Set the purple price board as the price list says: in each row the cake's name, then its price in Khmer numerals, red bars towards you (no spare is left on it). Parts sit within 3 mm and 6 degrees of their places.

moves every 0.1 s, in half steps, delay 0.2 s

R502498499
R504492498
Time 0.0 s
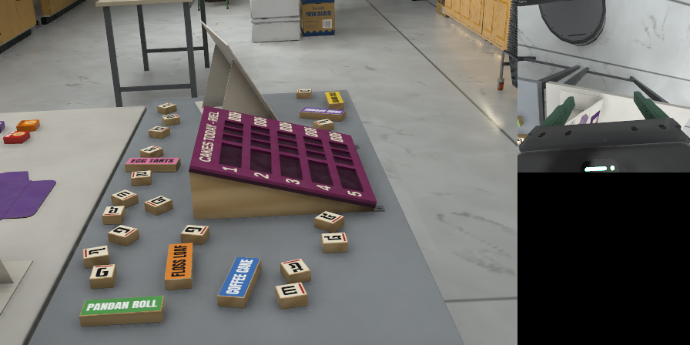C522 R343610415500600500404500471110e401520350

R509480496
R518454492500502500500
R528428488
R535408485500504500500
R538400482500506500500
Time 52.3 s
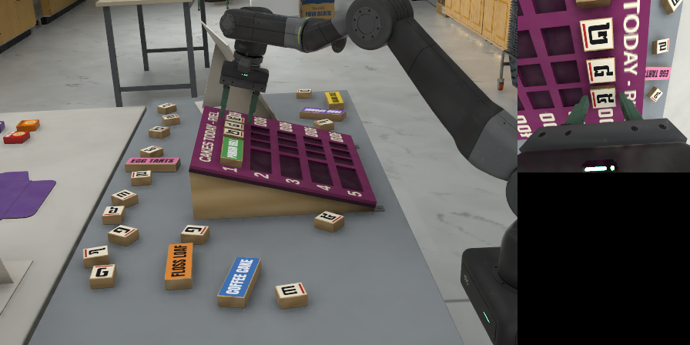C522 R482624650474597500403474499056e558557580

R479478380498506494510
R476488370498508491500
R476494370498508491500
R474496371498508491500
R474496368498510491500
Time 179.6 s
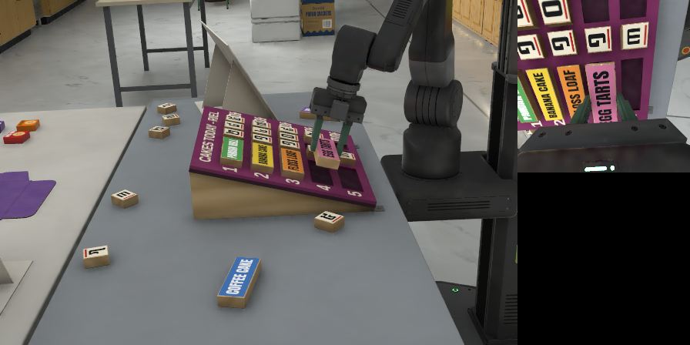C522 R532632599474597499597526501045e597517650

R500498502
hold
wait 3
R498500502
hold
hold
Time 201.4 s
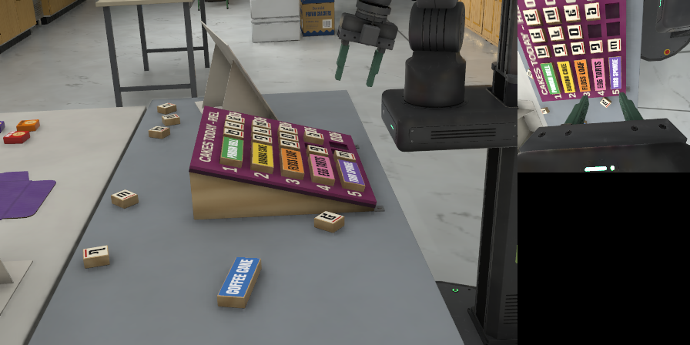C522 R547593598474597500597526501056e600471651

R484502502496506499510
R463508503494516499500
R431516503490534499500
R405522502484552498500
R389526504480568497500
R387526504478578497500
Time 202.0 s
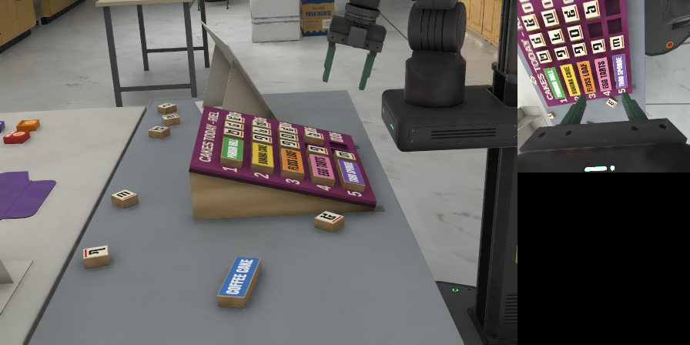C522 R539594598475597499596525488066e596472646

R393524504476582497500
R399522505476582497500
R405522504476582495500
R409520502478582495500
R413520503478582495500
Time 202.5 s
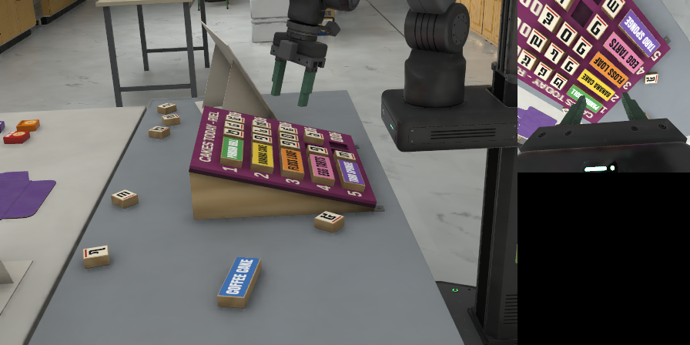C522 R510601599477597496565512425066e577477634

R415518505478582495500
R417518505479582493500
R419518504479582493500
R419520502479582491500
R419518502479582491500
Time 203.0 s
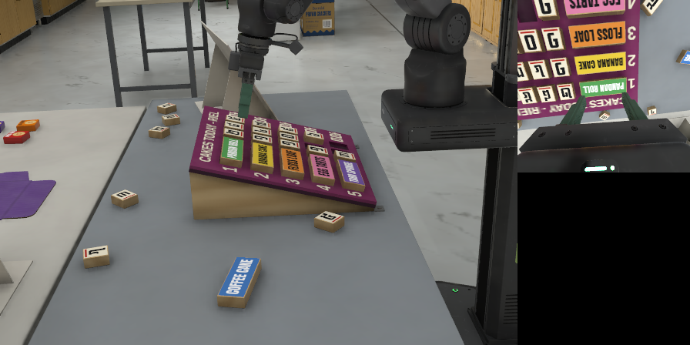C522 R486607599479598493494492400066e560486629

R419518504481582492500
R419518506481582492500
R419518504481582492500
R417518503481580490500
R413520503481580490500
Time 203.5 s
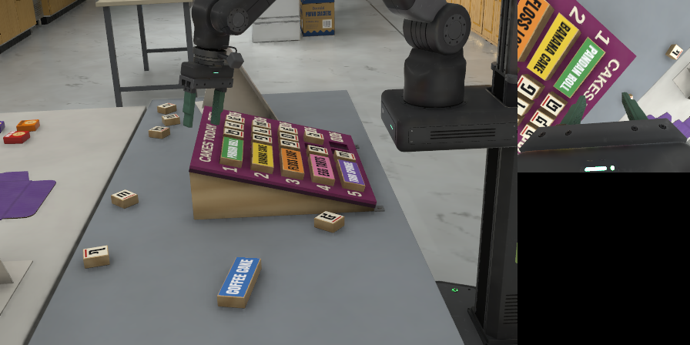C522 R464613599482598490426480436066e543497626

R409522504481582490500
R407526504481582488500
R405534504483582488500
R407552500483580488500
R415570499485576488500
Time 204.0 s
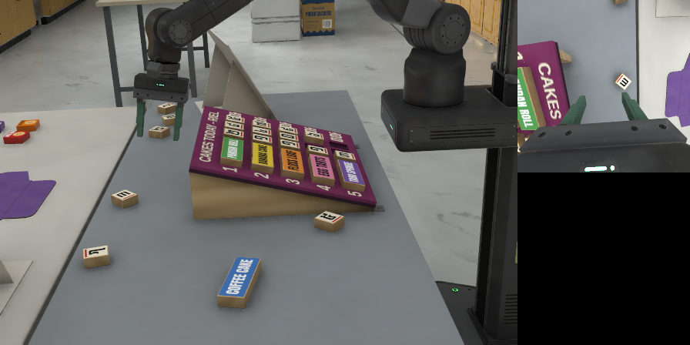C522 R440619599484598487401485508066e526513625

R440580498487562490500
R466578496491546495500
R486558496494526497500
R496536499498510500500
R500516502
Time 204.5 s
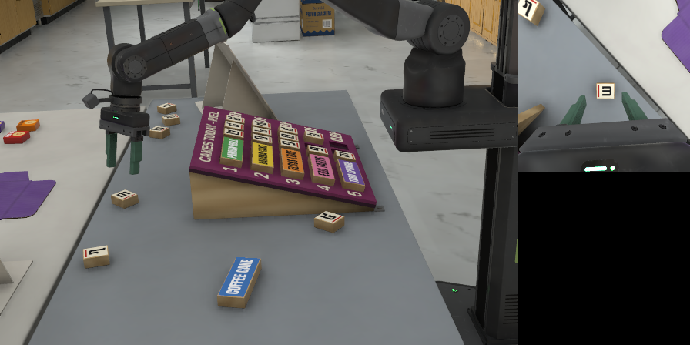C522 R421638598486598485424500565066e511539624

hold
hold
hold
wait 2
R504496502
hold
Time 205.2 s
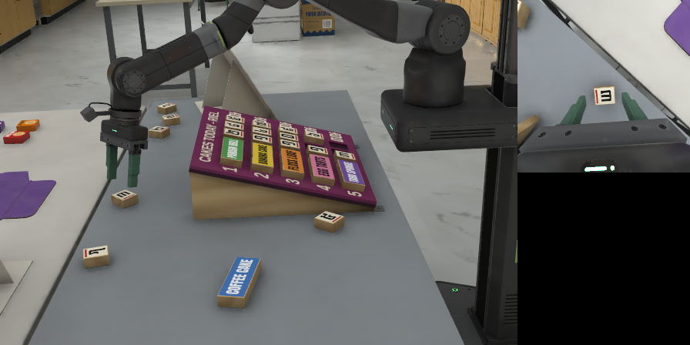C522 R420643598486598484427500568066e510543623

hold
hold
R503514504500502500500
R505532507
R503542506
R501538504
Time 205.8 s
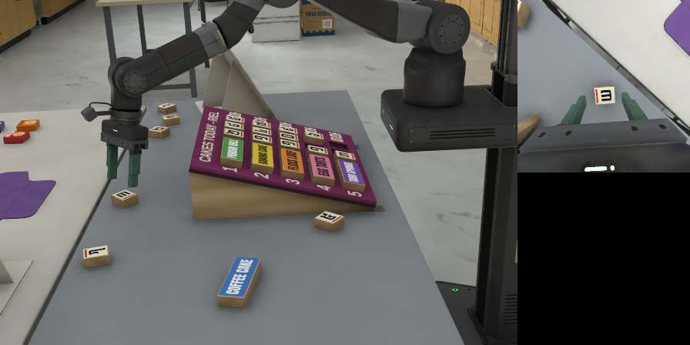C522 R420645598486598485427500569066e509544623

R502526502
R502512502
R502504500
hold
hold
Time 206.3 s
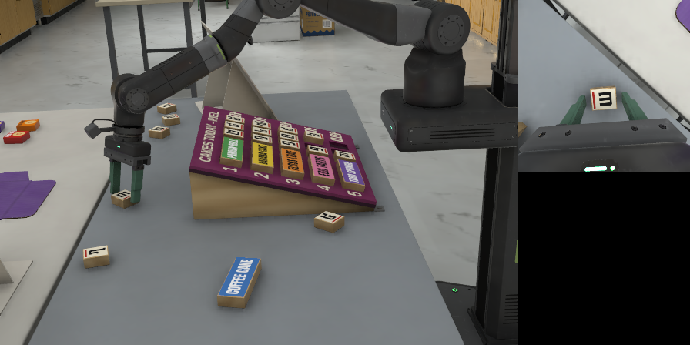C522 R420652599486598485427500569066e508548623

R504498502500500500468
hold
hold
hold
hold
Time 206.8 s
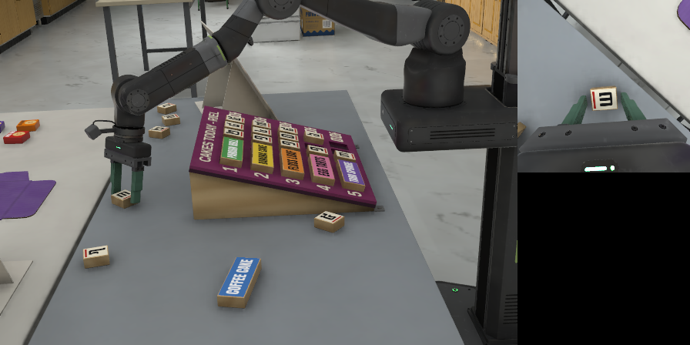C522 R420653599486598485428500569051e508548623

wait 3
R502480502
R503458504500500502500
R505424505502496502500
R507398505502492502500
R519384508501488504500
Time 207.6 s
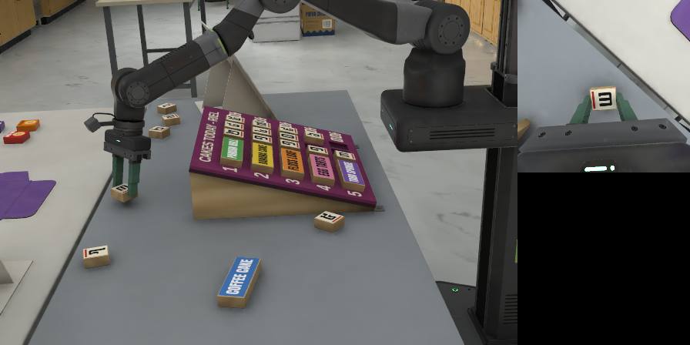C522 R421647599485598485427500569045e509545623

R536386517501484504500
R561402524501482504500
R587424531501482504500
R606454538501482504500
R616478541501480506500
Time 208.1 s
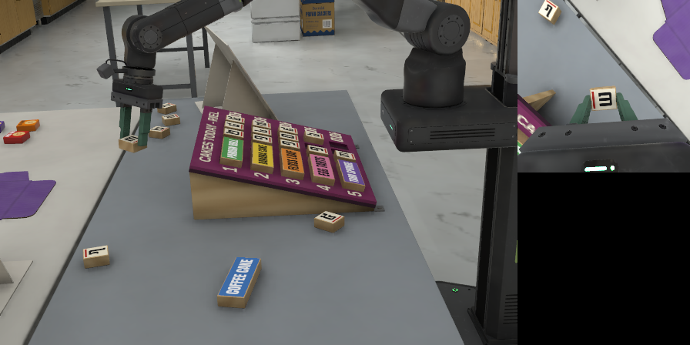C522 R433618604483597484418495557045e523515629

R620494542503478506500
R620498542503478506500
R620500542503478506500
R620500542503478506500
R620498542503478504500
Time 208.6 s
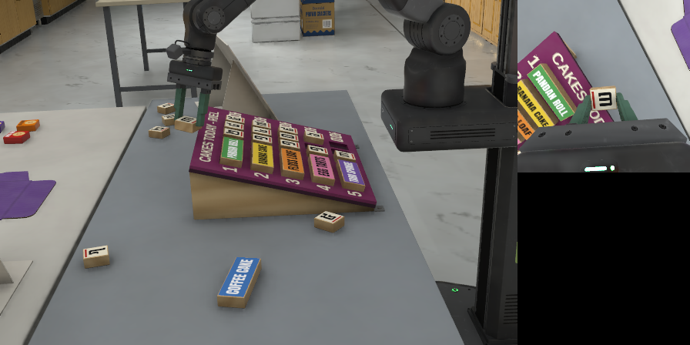C522 R461616614480596482410489542045e538497634

R620498542503478504500
R620498542503478506500
R620500542503478506500
R620500542503480506500
R620500542503482506500
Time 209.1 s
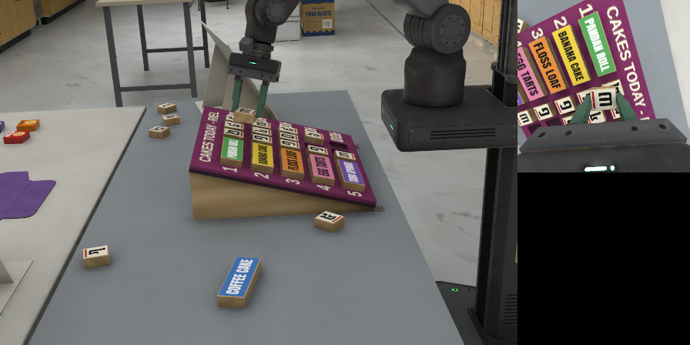C522 R493616625477595481404482522045e556484641

R620504540503482504500
R614514539503484504500
R595534532503486504500
R574552524504490502500
R543556512502492500500
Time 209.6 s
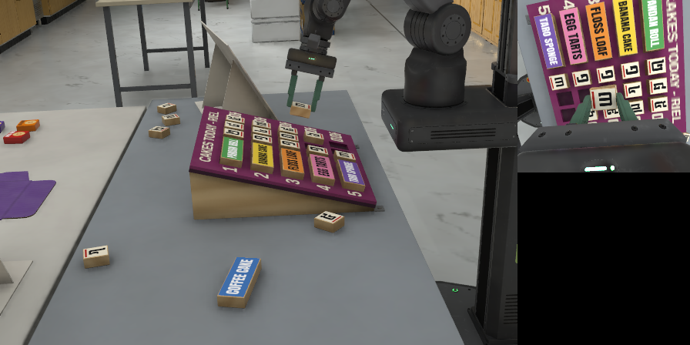C522 R523618636475595479403475505045e572476647

R518550504500494500500
R502542500
R498534498500498500500
R498524498
R498514498
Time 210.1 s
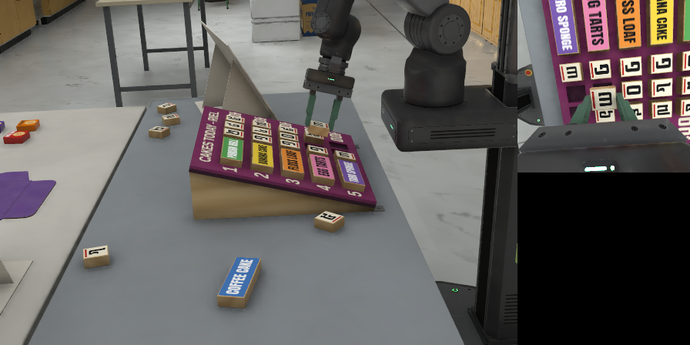C522 R531631638475595480403474500045e559482645

R500506500
hold
R502500500
hold
hold
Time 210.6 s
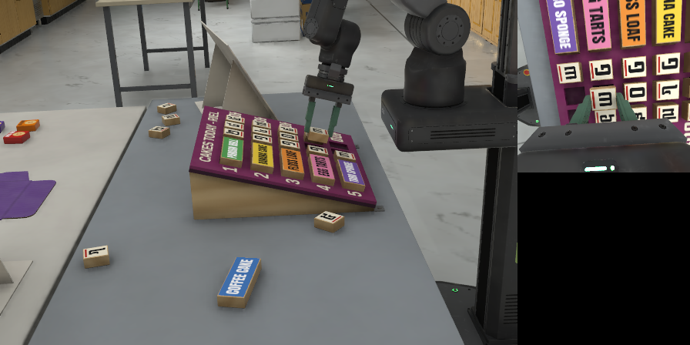C522 R531634638475595479403474499045e553485646

hold
hold
hold
R502500500
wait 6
R498508502
R496518501
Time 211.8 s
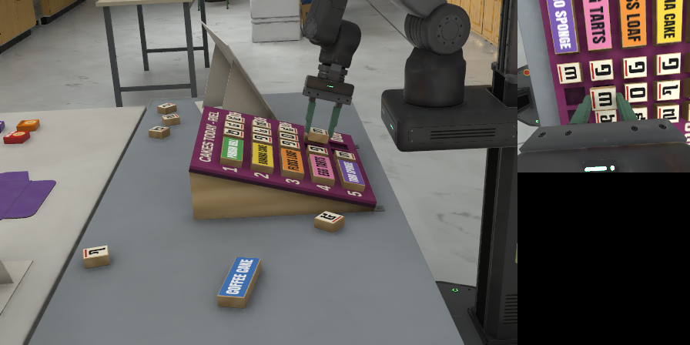C522 R531634638475595479403474499045e552485646

R494522501498498500500
R496518501
R496516501
R496512499
R498510500
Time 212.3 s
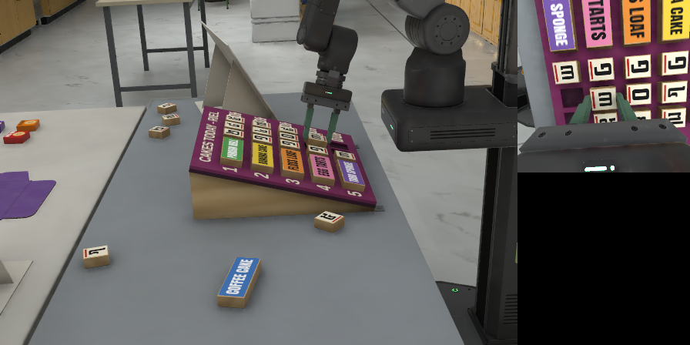C522 R529638638475594479403474499045e545488649

R500506500
hold
hold
R502500502500500500511
hold
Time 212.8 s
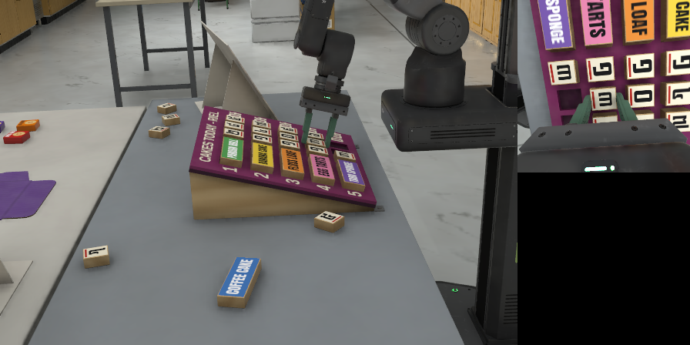C522 R529641638475594478403474499045e541491651

hold
hold
hold
hold
R502492500
R504484501
